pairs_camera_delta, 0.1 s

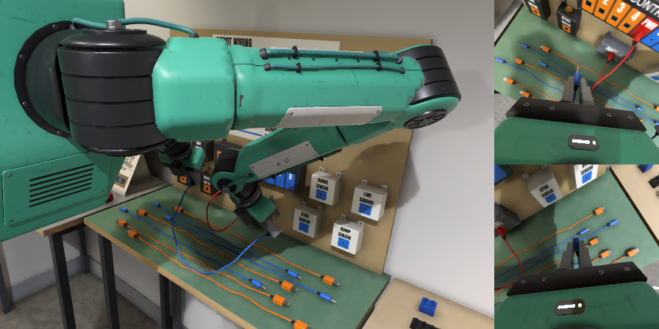R 59 156 856, 44 68 58, 54 32 -78, 11. L -148 39 992, 15 58 80, 94 16 -30, 11. Base. Camera 1385, 5 -94 -35

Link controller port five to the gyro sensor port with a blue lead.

R: position x=+14 y=-3 z=+16 rotation rx=+0.3 ry=-5.6 rz=-2.0 grip=-11 | L: position x=+52 y=-8 z=-13 rotation rx=-0.3 ry=+5.6 rz=+2.1 grip=-11 | base forward=+0 left=+0 turn_left=+0.0
